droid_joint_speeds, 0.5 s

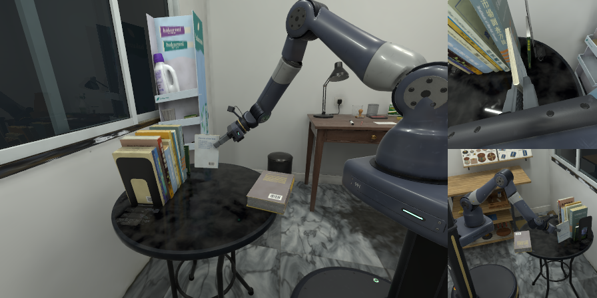R joints 69 62 80 -87 -42 46, 411 -506 142, 79 -22 -57, -25 -97 2, 6. Torso joints 501. Base. Camera 589 306 390, -24 -92 -31, -96 26 -4

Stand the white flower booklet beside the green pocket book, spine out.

[-0.12, -0.02, -0.09, -0.18, 0.21, 0.68, 1.00, 0.000, 0.000, 0.000, 0.000]
